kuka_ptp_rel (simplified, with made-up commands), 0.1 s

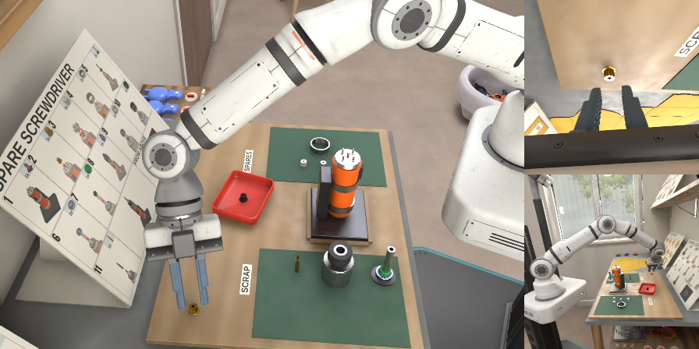R joints -43 58 68 42 59 72, 479 566 53, -35 46 -82, -80 -60 1, 24. Torso joints 450. Camera 201 911 734, 31 -65 -70, -90 -43 1

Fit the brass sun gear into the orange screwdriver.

PTP_REL {A1 -0.05, A2 -0.28, A3 0.43, A4 0.03, A5 -0.46, A6 0.01}
